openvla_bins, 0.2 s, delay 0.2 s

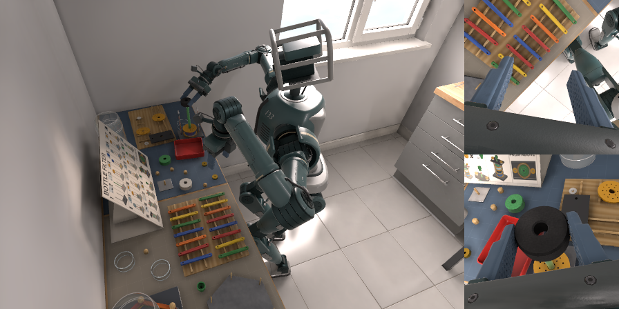R -221 -261 1387, -64 76 -6, -67 -52 53, 53. L -43 15 908, -14 64 76, 64 -52 56, 59. Base. Camera 979, 2 -72 -69

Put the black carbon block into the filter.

128 133 131 128 128 128 116 128 128 128 128 128 128 136 128 128 128
